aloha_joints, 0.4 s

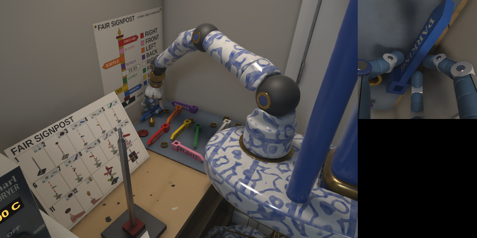R joints 28 71 13 60 -12 38 -14, 673 -223 41, 22 -1 -97, 97 -4 22, 27, tips 0 -30 147, 15 9 147, -15 8 147. Torso joints 570. Base. Camera -40 668 715, 44 -71 -54, -85 -53 1
[0.490, 1.238, 0.225, 1.053, -0.202, 0.657, -0.247, 0.19, 0.000, -0.030, 0.147, 0.015, 0.009, 0.147, -0.015, 0.008, 0.147, 0.570, 0.000, 0.000, 0.000]

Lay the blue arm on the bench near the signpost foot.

[0.491, 1.244, 0.223, 1.062, -0.203, 0.641, -0.247, 0.19, 0.000, -0.030, 0.147, 0.015, 0.009, 0.147, -0.015, 0.008, 0.147, 0.570, 0.000, 0.000, 0.000]
